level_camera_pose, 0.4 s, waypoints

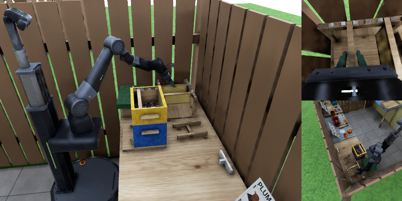R 157 773 1501, 58 81 6, 10 0 -100, 30. Base. Camera 948, -1 52 85, 100 3 0
R539693625558581506510500400030 B500500500

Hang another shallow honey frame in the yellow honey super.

R540694625558581506510500401000
